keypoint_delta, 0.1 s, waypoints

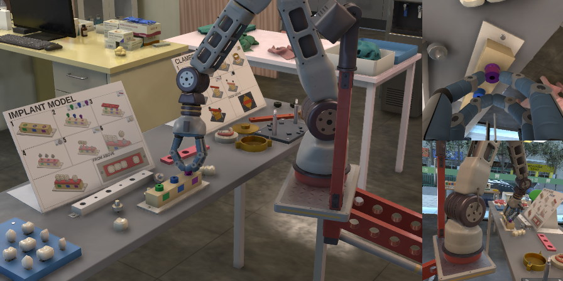R -70 752 1669, -7 94 -33, 98 0 -20, 17, tips 19 -17 146, 18 17 146, -18 5 142, -18 -5 142. Base. Camera 826, 0 37 93, 100 0 0

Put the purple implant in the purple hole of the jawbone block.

R504500498502500505474500503t501500500i500501500m500500501r500500501 B500500500
